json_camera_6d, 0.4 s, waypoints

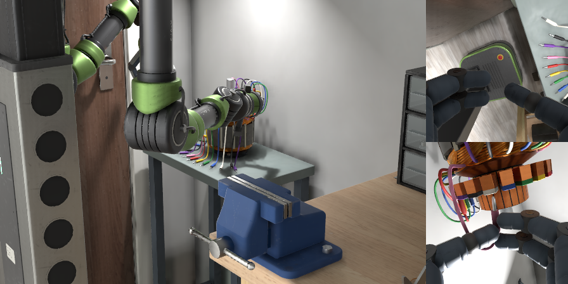R 68 -121 1894, -10 -21 97, -99 -11 -13, 0, tips 0 -7 129, 12 9 131, -12 4 131. L -175 -155 1926, -18 94 28, 97 13 18, 13, tips 0 16 130, 12 -14 131, -12 -14 131. Base. Camera 672, -1 -95 -32
{"right": {"position": [0.068, -0.121, 1.894], "rotation": [-0.135, 0.972, 0.193, -0.985, -0.112, -0.128], "gripper": 0.000, "thumb": [0.000, -0.007, 0.129], "index": [0.012, 0.009, 0.131], "middle": [-0.012, 0.004, 0.131]}, "left": {"position": [-0.175, -0.155, 1.926], "rotation": [-0.131, -0.302, 0.944, 0.975, 0.134, 0.178], "gripper": 0.013, "thumb": [0.000, 0.016, 0.130], "index": [0.012, -0.014, 0.131], "middle": [-0.012, -0.014, 0.131]}, "base": [0.000, 0.000, 0.000]}

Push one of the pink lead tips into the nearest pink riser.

{"right": {"position": [0.101, -0.136, 1.929], "rotation": [-0.033, 0.952, 0.305, -0.933, 0.080, -0.352], "gripper": 0.000, "thumb": [0.000, 0.010, 0.115], "index": [0.012, -0.007, 0.120], "middle": [-0.012, -0.010, 0.121]}, "left": {"position": [-0.175, -0.155, 1.927], "rotation": [-0.131, -0.301, 0.945, 0.975, 0.134, 0.178], "gripper": 0.013, "thumb": [0.000, 0.016, 0.130], "index": [0.012, -0.015, 0.131], "middle": [-0.012, -0.015, 0.131]}, "base": [0.000, 0.000, 0.000]}
